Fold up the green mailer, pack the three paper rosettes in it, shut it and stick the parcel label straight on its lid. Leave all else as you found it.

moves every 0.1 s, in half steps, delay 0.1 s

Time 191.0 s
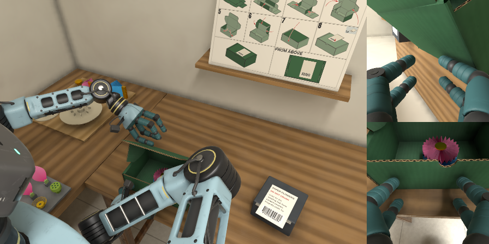C541 R464680367533557575591500460080t518452631i519548631m481548631r481453631e511611334 L473651404575559470444581520031t518522630i519475631m481474631r481525631e366616382

R489498472487502506500e493480501 L502528499505490509500t501507502
R477496446475500511500e494476500 L503518500504492507500
R468488422465500514500e506482498 L504514502t501508502
R464476412460500518500e516492494 L504512502501494504500t500507501
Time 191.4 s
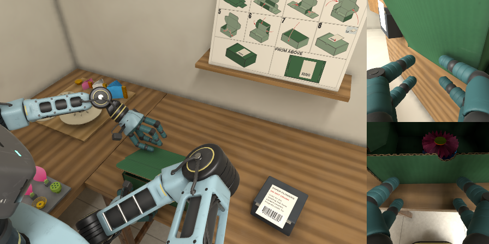C541 R462680363532563571591500459080t519452631i519548631m481548631r481453631e510609334 L473656403573564477439577519032t519523631i519475631m481474631r481525631e364616382

R465458419456500519500 L503514503500494503500t500507501
R471444433456500519500 L503516503501492502500t499507501
R482440457456500519500 L503520503
R493444480456500519500 L503522503500494500500
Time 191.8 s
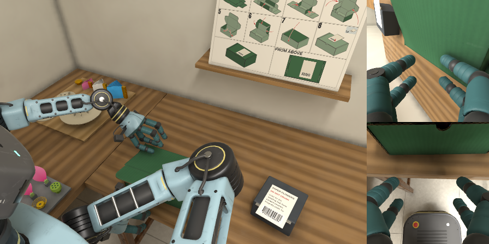C541 R456675350524581554591500459080t519452631i519548631m481548631r481453631e514607333 L473658404573565479437576517034t519525631i519475631m481474631r481525631e364616382

R502456499457500521500 L503520503498496501500
R506470510460500518500 L503518503494496502500
R507482515470500515500 L503512503494498502500
R506490513479500510500 L503508503493498501500
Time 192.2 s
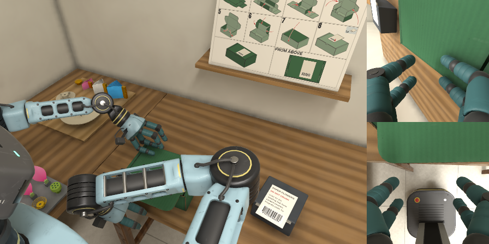C541 R455667347515593532591500459080t519452631i519548631m481548631r481453631e523607329 L473661404573566480436575514034t519525631i519475631m481474631r481525631e365617382

R505496509 Lt499507501
hold
Lr500504501
Lt499508501
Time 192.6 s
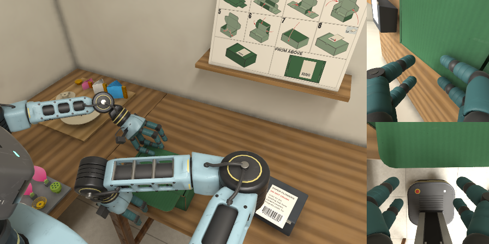C541 R456666349510597524591500459080t519452631i519548631m481548631r481453631e526608327 L473661405573565479435575511033t519525631i519475631m481474631r481523631e365617382

Lr500505501
hold
Lr500506501
Lt500508501
Lr500506501
R501498502 Lt500508501r500507501
hold
Lr500507501
R502500499 Lt500508501r500508501
hold
